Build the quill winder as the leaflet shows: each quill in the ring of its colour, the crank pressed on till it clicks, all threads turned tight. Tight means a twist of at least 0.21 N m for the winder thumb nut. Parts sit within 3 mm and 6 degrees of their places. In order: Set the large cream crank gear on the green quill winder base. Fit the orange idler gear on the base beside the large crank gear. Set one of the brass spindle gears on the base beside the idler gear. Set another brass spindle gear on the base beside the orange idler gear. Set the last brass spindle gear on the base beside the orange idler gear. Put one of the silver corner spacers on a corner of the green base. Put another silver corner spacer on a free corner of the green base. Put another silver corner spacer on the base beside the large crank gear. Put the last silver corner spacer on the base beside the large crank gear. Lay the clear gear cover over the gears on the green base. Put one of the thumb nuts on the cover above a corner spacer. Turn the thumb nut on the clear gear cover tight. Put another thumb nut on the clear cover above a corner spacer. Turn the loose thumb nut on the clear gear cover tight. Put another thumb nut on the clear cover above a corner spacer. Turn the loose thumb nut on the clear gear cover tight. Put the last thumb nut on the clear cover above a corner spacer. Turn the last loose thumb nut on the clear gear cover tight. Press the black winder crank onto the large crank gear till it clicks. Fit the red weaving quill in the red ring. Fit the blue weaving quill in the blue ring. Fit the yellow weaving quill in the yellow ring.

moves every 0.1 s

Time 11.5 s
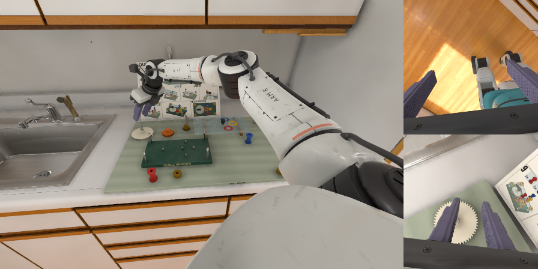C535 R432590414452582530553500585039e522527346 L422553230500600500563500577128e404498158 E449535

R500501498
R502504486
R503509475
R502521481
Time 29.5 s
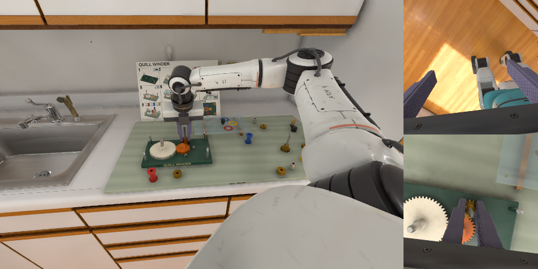C535 R485599385496595530599501511018e559525346 L422553231500600500563500577128e404498159 E449535

hold
R500502500500500499516
hold
hold
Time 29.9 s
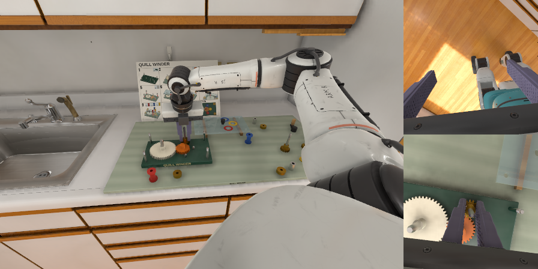C535 R484599385497595530599500511018e559525346 L422553231500600500563500577128e404498159 E449535

hold
hold
hold
R500497500
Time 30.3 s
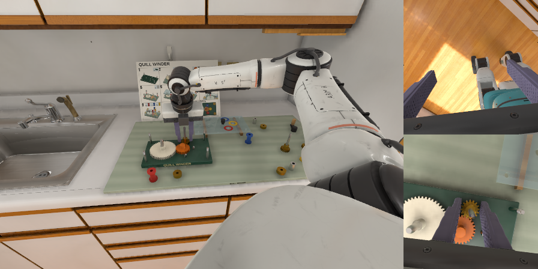C535 R485600385497596529599500511034e559525346 L422553230500600500563500577128e404498158 E449535

R500487500
R501474500
R504460500501500501500
R509452500
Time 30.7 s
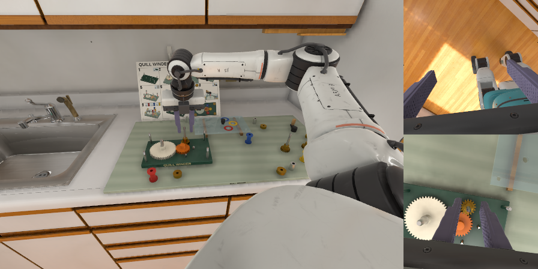C535 R486586385496595530599501511034e561523345 L422553230500600500563500577128e404498158 E449535

R520458500503502500500
R533471501506504500500
R543492501507504500500
R549509501508505500500
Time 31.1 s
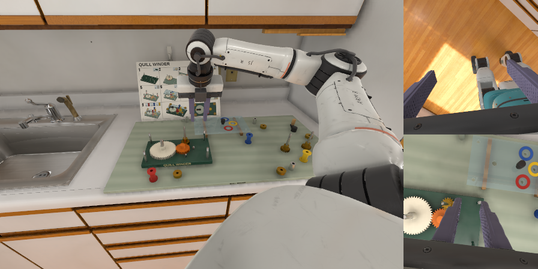C535 R501577385497592539600500507034e573526342 L422553231500600500563500577128e404498159 E449535

R552515501509506500500
R553513500509506500500
R554508501509507500500
R555505501508508499500
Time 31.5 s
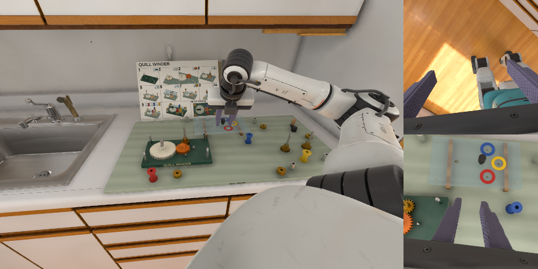C535 R522581385500586550600501498034e591545332 L422553230500600500563500577128e404498158 E449535

R555501501508509499500e525540470
R555498501507509498500
R555498499504508499500e521524467
R556499497501508499500e524510464
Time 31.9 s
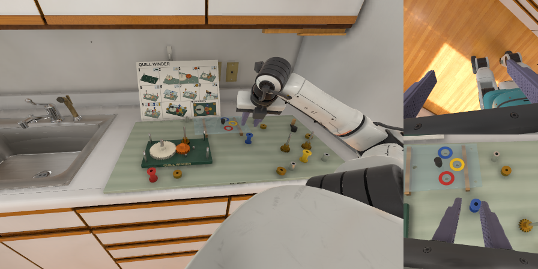C535 R549581384508581558599501484034e602560317 L422553230500600500563500577128e404498158 E449535

R556499495498507499500e523500465
R555500493495507500500e521494466
R554501492492507501500e519487469
R552502491490506502500e517482471
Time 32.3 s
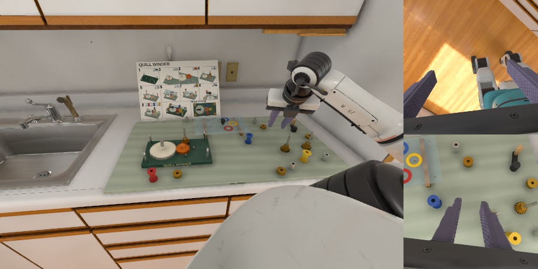C535 R574582381513586549597500474034e612558302 L422553231500600500563500577128e404498158 E449535

R542505492491504502500e512489477
R529507494494503501500e506493486
R515506497497502500500e504496491
R504502499499501500500e501497498
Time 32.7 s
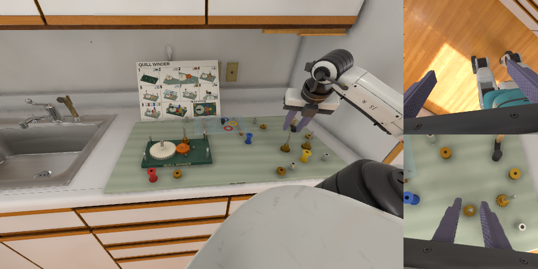C535 R584584379513590542596500471034e615554294 L422553230500600500563500577128e404498158 E449535

hold
hold
R501517500500500500504
R502533500
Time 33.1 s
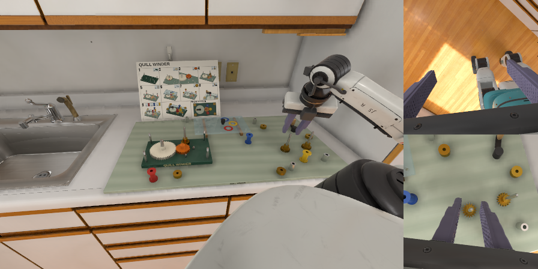C535 R585589378513590541596500470034e616554293 L422553230500600500563500577128e404498158 E449535

R501539500e502508487
R500537500e501509489
R499527500
R500516499
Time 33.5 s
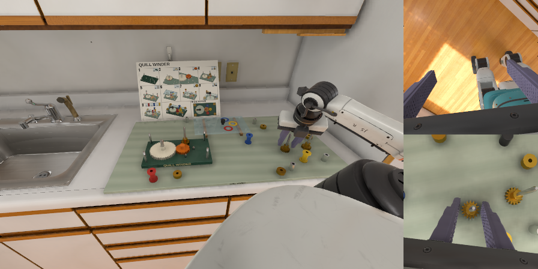C535 R585603379513590542596500471038e616557289 L422553230500600500563500577128e404498158 E449535

hold
R500501500
R500500500
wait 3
R500500500500500500462
hold
R501500500
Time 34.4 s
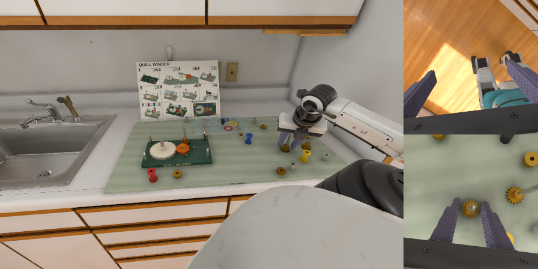C535 R585604378513590542596500471038e616557288 L422553230500600500563500577128e404498158 E449535

hold
hold
hold
R496495501501499500500
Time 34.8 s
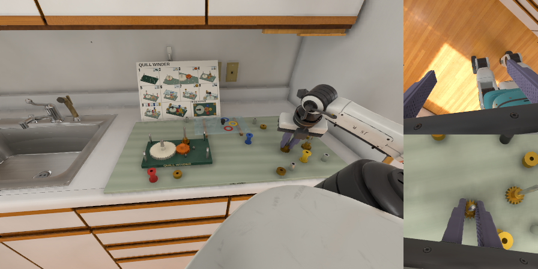C535 R585604378513590542596500471018e616557288 L422553230500600500563500577128e404498158 E449535

R489485502502497499500
R477477503503495499500
R463474505505492499500e495497520
R453476506505489499500e493498525
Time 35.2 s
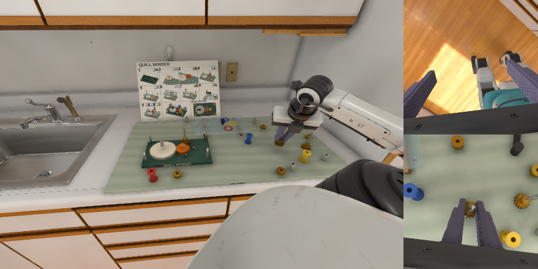C535 R575595380510588547598500478018e615556293 L422553230500600500563500577128e404498159 E449535

R449479506505488499500e491496528
R448483504504489500500
R447488502503489500500
R447492500502489500500
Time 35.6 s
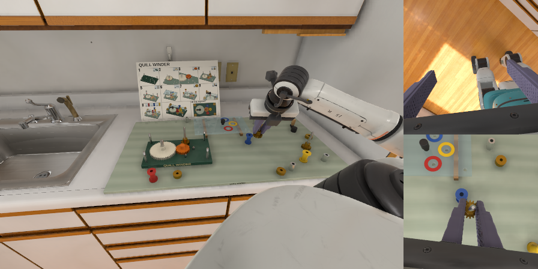C535 R552588382503585553600499495018e611552307 L422553231500600500563500577128e404498158 E449535

R446495499501489501500
R446497497499490501500e479490534
R446499495499490500500e475490535
R447500492499491500500
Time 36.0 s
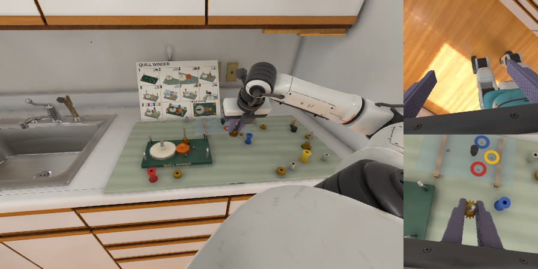C535 R531586381495585553600500509018e601547322 L422553230500600500563500577128e404499158 E449535

R448502488498491500500
R448504485497491500500
R450505482496492500500
R451506478496493500500
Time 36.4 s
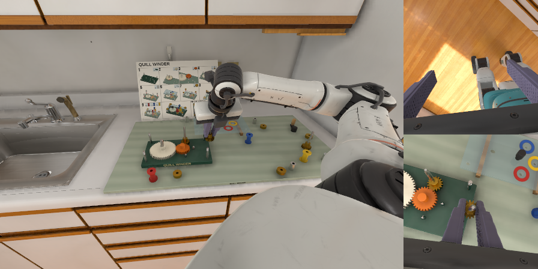C535 R508587376489586549598500522018e587540335 L422553230500600500563500577128e404498158 E449535

R453507475496493499500
R459509477496494499500
R470511482496496500500e473490511
R482509489498497500500e485493506
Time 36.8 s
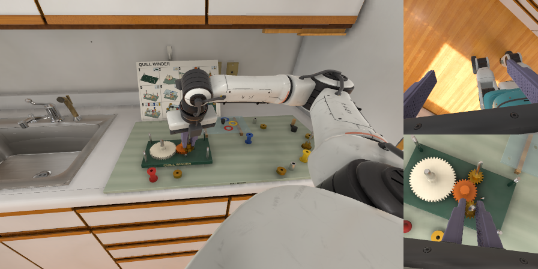C535 R489591366487589543595500531018e572536344 L422553230500600500563500577128e404498158 E449535

R492504496e494500503
R499503499e499501500
hold
hold
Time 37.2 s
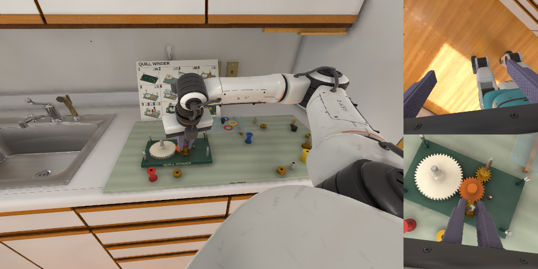C535 R486593364486590541594500533018e570535344 L422552230500600500563500577128e404498158 E449535

hold
hold
R500502501500501500500
R500505501
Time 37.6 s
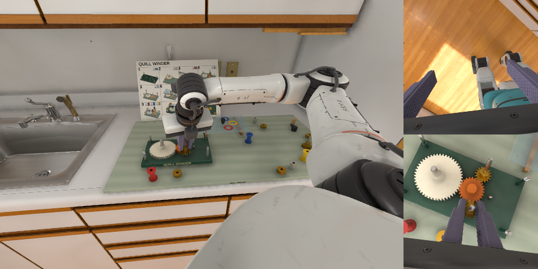C535 R486593364486590542595500532018e570535344 L422552231500600500563500577128e404498159 E449535

R500508500
R500509499
R500510500
R500510500
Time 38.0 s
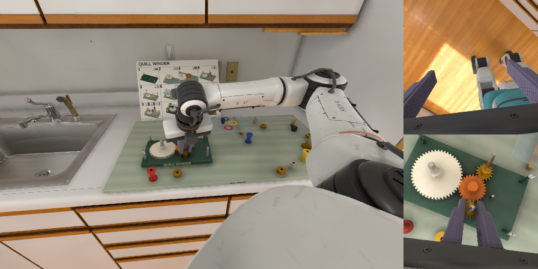C535 R486598364486590542595500532018e570536344 L422552230500600500563500577128e404498159 E449535

R500507500
hold
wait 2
R500502500499500500516
hold
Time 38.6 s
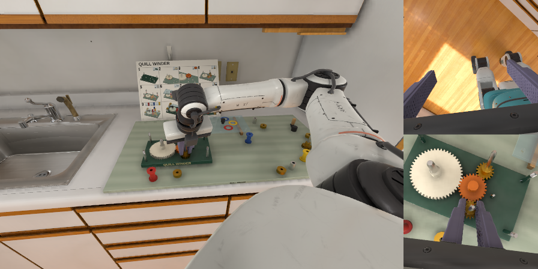C535 R486598364486590542595500532018e570536344 L422552231500600500563500577128e404498159 E449535

hold
hold
hold
hold
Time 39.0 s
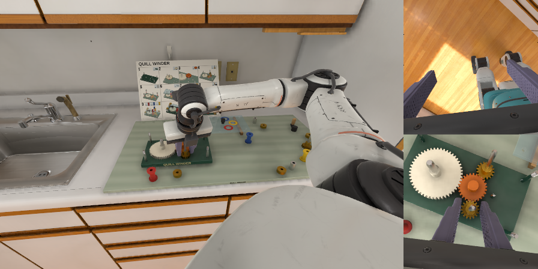C535 R486599364486590541595500532034e570536344 L422552230500600500563500577128e404498158 E449535

R500493500
R501481500
R503468501501501500500
R506456502
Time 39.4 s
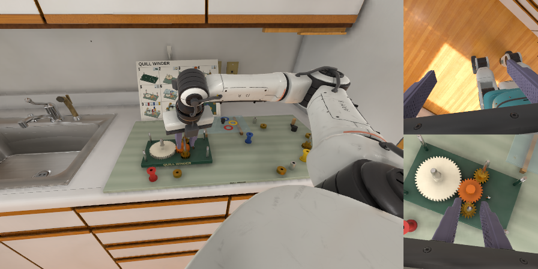C535 R487588364486590542595500531034e571535344 L422552230500600500563500577128e404498159 E449535

R515454504502503500500
R528461507503505501500
R540477509505506501500
R548494512506508501500
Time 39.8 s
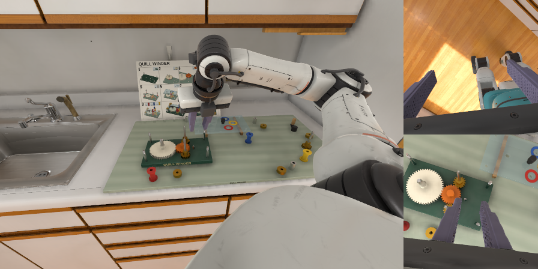C535 R501574368488587548597500524034e579535340 L422552231500600500563500577128e404498159 E449535

R551505513505509501500
R552508512503510500500
R553506511502510500500
R553505511501510500500
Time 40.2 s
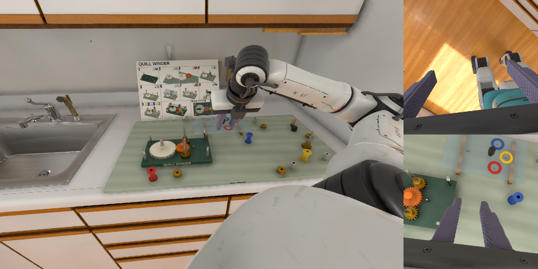C535 R521577372493585553599501511034e596544328 L422552230500600500563500577128e404498158 E449535

R553504511499510499500
R553503510497511499500
R554501510496511499500e515515476
R554501509495511500500e514510476
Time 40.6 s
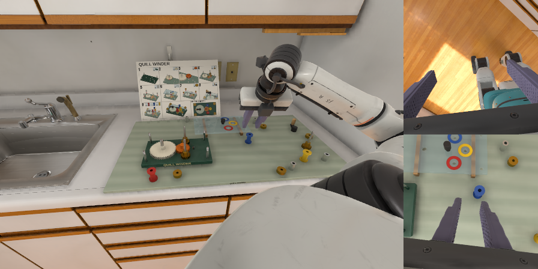C535 R548579377503587549600500494034e606552315 L422553230500600500563500577128e404499158 E449535

R553501508494512500500e516496476
R553501507494512500500e515486477
R553500507495512500500e513486478
R553500507495512501500e510488481
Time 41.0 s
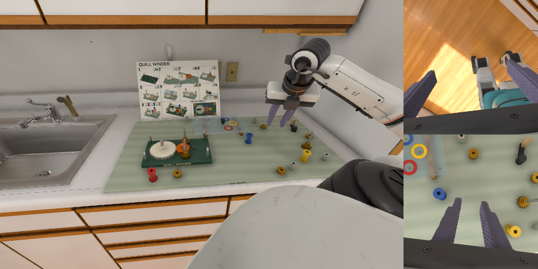C535 R571579380510591540597500476034e612548304 L422553231500600500563500577128e404498158 E449535

R554501506495513501500e509488482
R554502504495513501500e506492486
R553503503496513501500e504496490
R553504502496513502500e503499492
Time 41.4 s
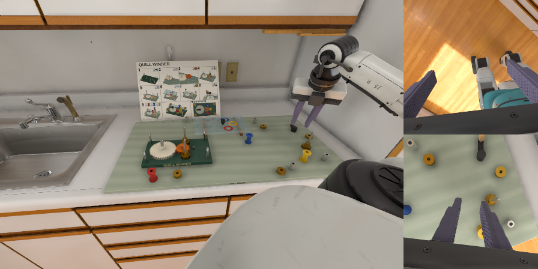C535 R592580381514594531591500459034e615545298 L422553231500600500563500577128e404498158 E449535

R546507501496512502500e502501494
R534511501498509501500
R520510501499505500500
R508504500
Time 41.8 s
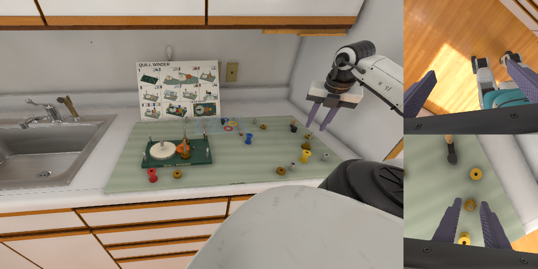C535 R608584382515596525585501447034e616545296 L422553230500600500563500577128e404499158 E449535

R501501500500501499500
hold
hold
R500517500500500500504
